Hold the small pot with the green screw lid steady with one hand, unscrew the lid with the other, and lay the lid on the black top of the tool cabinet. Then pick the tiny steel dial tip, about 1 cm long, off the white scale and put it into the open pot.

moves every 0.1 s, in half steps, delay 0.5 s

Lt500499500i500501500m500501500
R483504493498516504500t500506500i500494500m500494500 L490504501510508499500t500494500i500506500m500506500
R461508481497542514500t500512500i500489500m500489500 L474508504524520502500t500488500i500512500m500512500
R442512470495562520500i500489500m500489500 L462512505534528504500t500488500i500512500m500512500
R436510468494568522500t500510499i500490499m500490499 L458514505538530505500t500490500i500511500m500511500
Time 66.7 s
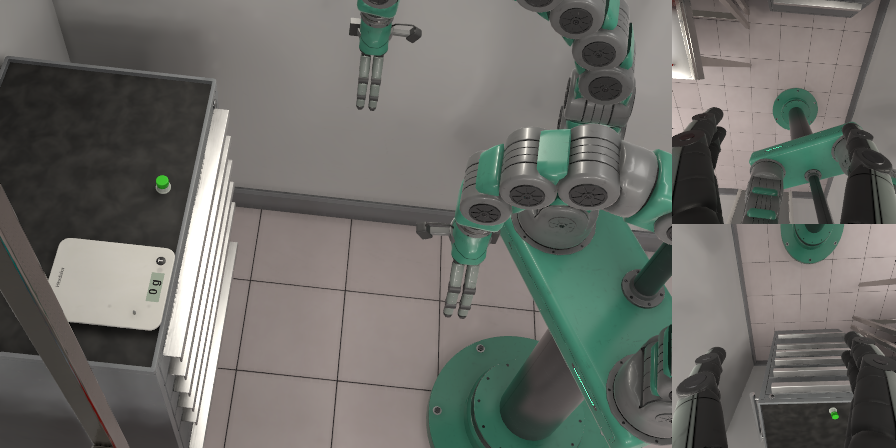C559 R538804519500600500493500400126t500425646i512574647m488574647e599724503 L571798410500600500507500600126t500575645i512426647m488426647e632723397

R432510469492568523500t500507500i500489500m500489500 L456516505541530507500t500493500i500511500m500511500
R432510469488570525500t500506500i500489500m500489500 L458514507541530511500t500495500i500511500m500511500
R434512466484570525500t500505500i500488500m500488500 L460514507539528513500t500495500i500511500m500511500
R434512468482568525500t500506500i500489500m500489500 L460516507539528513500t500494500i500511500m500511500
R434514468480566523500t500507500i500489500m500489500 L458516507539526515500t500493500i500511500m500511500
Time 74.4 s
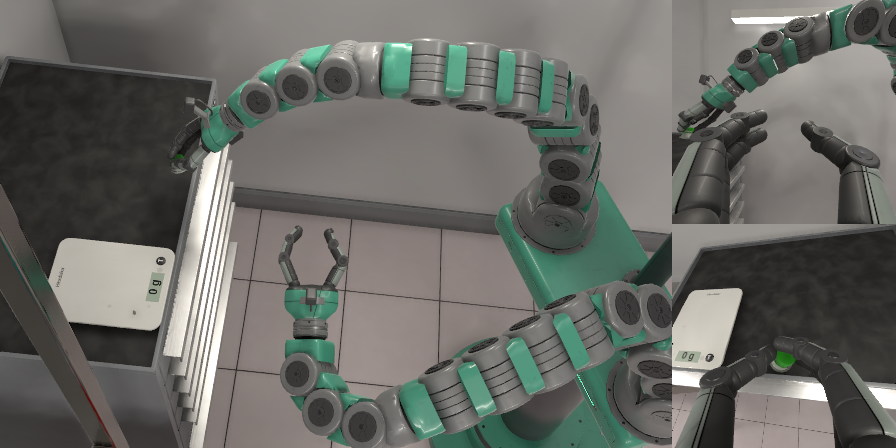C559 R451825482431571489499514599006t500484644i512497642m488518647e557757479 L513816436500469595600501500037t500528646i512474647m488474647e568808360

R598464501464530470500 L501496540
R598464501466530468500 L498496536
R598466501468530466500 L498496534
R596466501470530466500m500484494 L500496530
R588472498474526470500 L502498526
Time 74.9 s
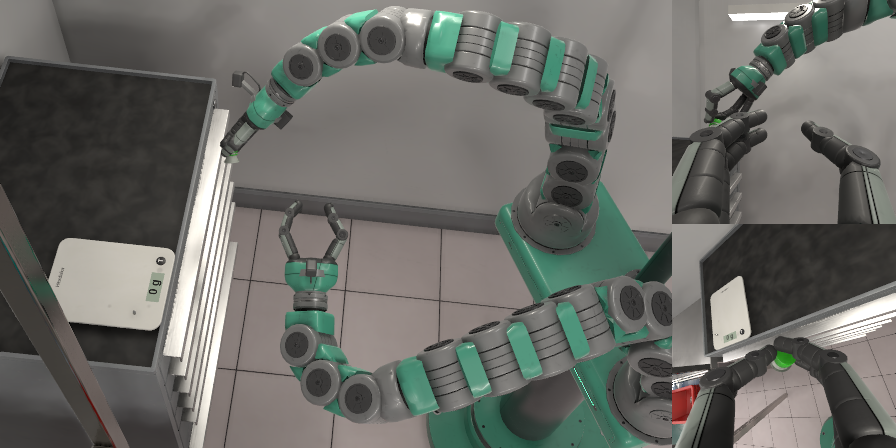C559 R477816482443579478529544585006t500484644i512497642m488518647e574744481 L513814447500469595600502500037t500528646i512474647m488474647e567806368

R578476491480520477500e541484489 L502498522
R559484482487512485500 L499498518
R537496477493506490500 L499496514
R516500477 L499498510
R505500486
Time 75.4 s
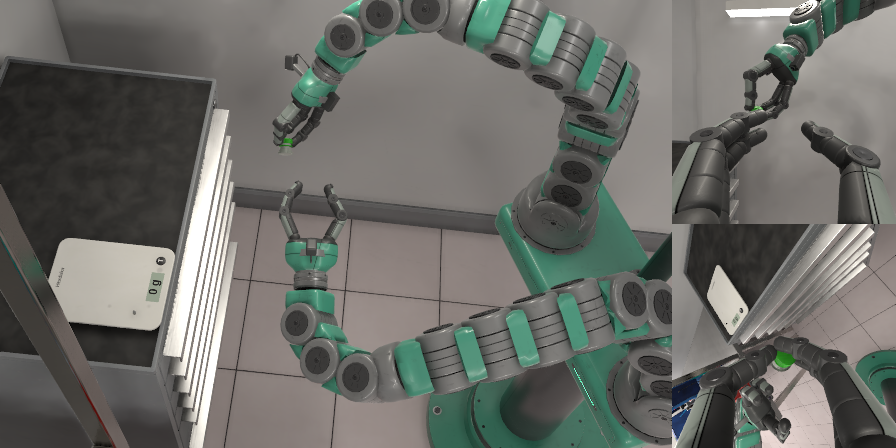C559 R502808482457585469561553558006t500484644i512497642m488518647e589735481 L513813456500470595600502500037t500528646i512474647m488474647e566804374

R502500496
hold
hold
hold
hold
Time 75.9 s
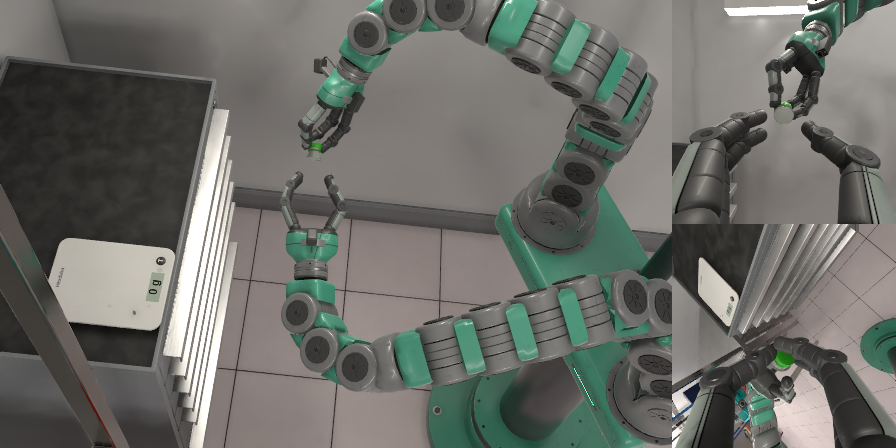C559 R513806478462586466571551549006t500484644i512497642m488518647e597733477 L513812460500469595600502500037t500528646i512474647m488474647e566804377

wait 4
L501498520506504502500t500499500i500501500m500501500
Rt500507498 L503494538510508503500t500493498i500505499m500505499
L503492544508508501500t500497500i500502500m500502500
L500490530t500494499i500505499m500505499
Rt500509497i500499500 L499492518t500488496i500510497m500510497
Lt500501500i500500501m500500501
Lt500504501i500497501m500497501
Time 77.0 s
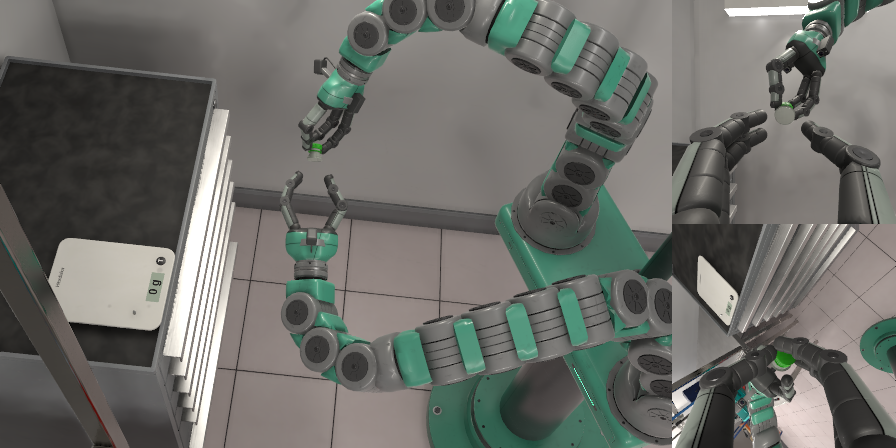C559 R513806477462586466571551549006t500484644i512497642m488518647e597733477 L513812461501468595600502500037t500528646i512474647m488474647e565804378

Lt500508503
Lt500503501
Lt500498500i500503500m500503500
Lt500495500i500505500m500505500
hold
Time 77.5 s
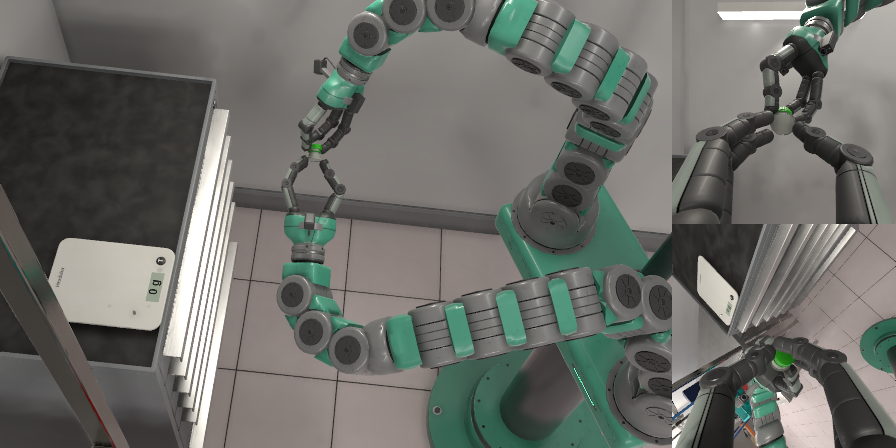C559 R513806477462586466571551549007t500483645i512497642m488517647e597733477 L513811468504465594600503496019t500517643i512482645m488482645e563806385

Lt500496500i500505500m500505500
Lt500495500i500505500m500505500
Lt500498500i500505500m500505500
Lt500501500i500500499m500505500
Lt500497499i500503499m500502499
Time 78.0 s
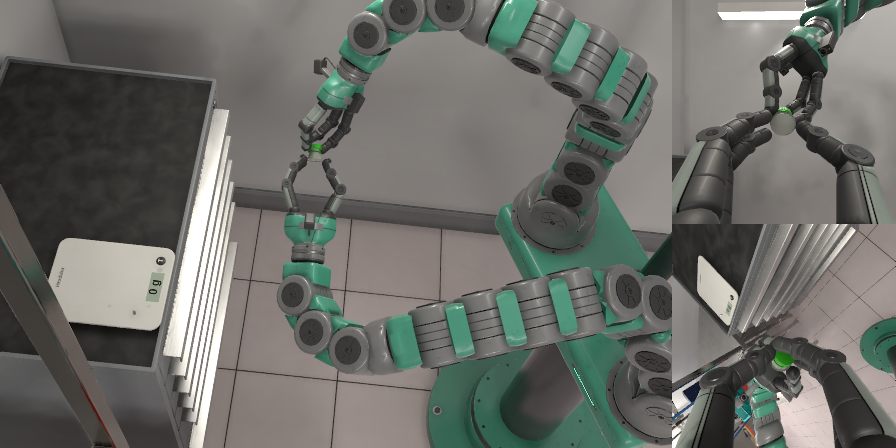C559 R513806477462586466571551549006t500483645i512497642m488517647e597733477 L513810468504465594600503496024t500521645i512480647m488480647e563806385

Lt500493497i500504498m500502498
hold
Lt500494498i500504499m500503499
hold
Lt500500501
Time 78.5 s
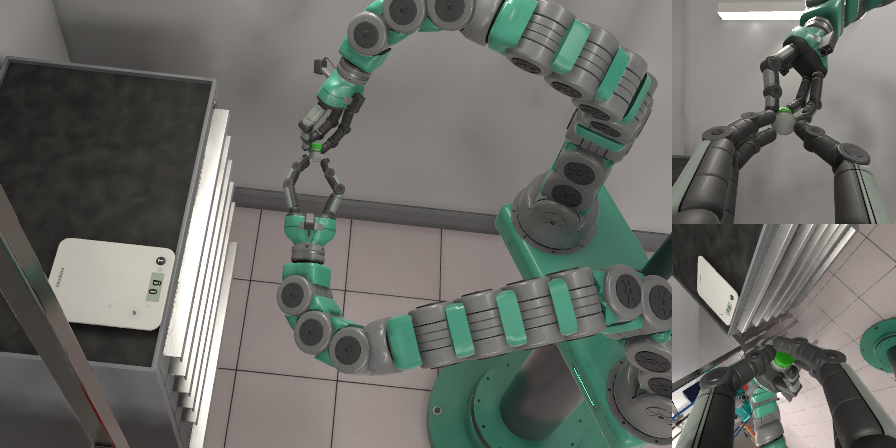C559 R513806478462586466571551549006t500483645i512497642m488517647e597733477 L513811468504465594600503496019t500520646i512483647m488485647e563806385

Lt500499500
Lm500502500
Li500503500
Lt500501500i500501500m500501500
Lt500504501i500498500m500496500
